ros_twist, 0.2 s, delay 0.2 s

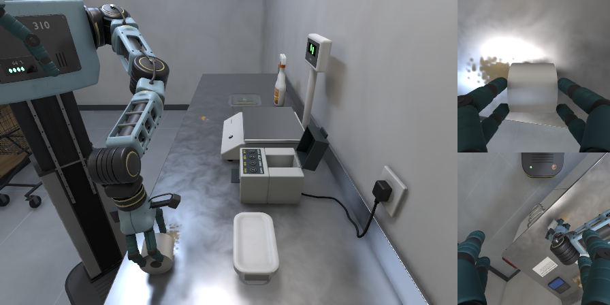R 443 -95 1348, 0 0 -100, 0 100 0, 112, tips 19 -66 131, 19 66 131, -19 66 131, -19 -66 131. L 560 21 969, 7 10 -99, 81 -59 0, 58, tips 19 35 131, 19 -39 132, -19 -39 132, -19 38 131. Camera 953 -109 1440, -62 58 -52, 69 72 -1

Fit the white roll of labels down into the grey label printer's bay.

right_twist: {linear: {x: 0.000, y: 0.000, z: 0.000}, angular: {x: 0.00, y: 0.00, z: 0.00}}
right_gripper: {position: 0.112}
right_thumb: {thumb_x: 0.000, thumb_y: 0.000, thumb_z: 0.000}
right_index: {index_x: 0.000, index_y: 0.000, index_z: 0.000}
right_middle: {middle_x: 0.000, middle_y: 0.000, middle_z: 0.000}
right_ring: {ring_x: 0.000, ring_y: 0.000, ring_z: 0.000}
left_twist: {linear: {x: 0.003, y: 0.004, z: 0.028}, angular: {x: 0.00, y: 0.00, z: 0.00}}
left_gripper: {position: 0.036}
left_thumb: {thumb_x: 0.000, thumb_y: -0.001, thumb_z: 0.002}
left_index: {index_x: 0.000, index_y: 0.002, index_z: 0.001}
left_middle: {middle_x: 0.000, middle_y: 0.008, middle_z: 0.001}
left_ring: {ring_x: 0.000, ring_y: -0.004, ring_z: 0.001}
